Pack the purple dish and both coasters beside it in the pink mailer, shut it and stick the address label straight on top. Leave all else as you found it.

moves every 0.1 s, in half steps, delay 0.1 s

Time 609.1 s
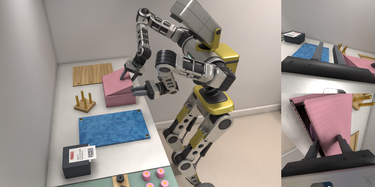C536 R476710565448585502416449481056e503634630 L488691512403497475475498597030e527633488

hold
R500502500500500496507
R504506502504500484500
R506508503507500473500e501496494
R506510503511500457500
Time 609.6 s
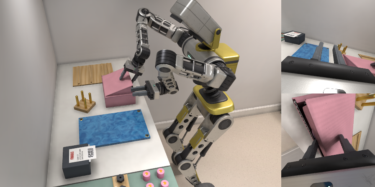C536 R477710566454589504413455480065e503634630 L488691512403496475475498597030e527633488

R506508503514500445500
R506510503515500439500
R506512501512500443500
R506514501508500459500
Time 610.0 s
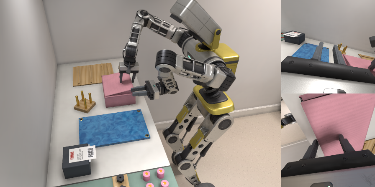C536 R478712566490599512403493478063e501636627 L488691512403497475475498597030e527633488

R504514498505500476500
R504514498501500488500
R502512500
R502508500
